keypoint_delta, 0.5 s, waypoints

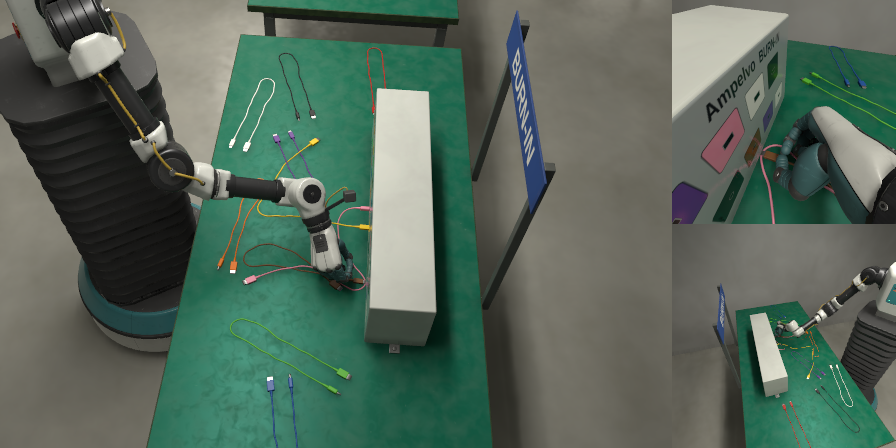R 77 1308 777, 54 84 -4, -10 2 -100, 0, tips 17 35 110, 20 47 102, 6 43 74, -10 40 66, -21 39 59. Base. Camera 1344, 3 82 57, 100 -3 0

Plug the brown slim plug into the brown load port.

R482499501486511506481510482t500492497i497519506m500500500r500500500l500500500 B500500500
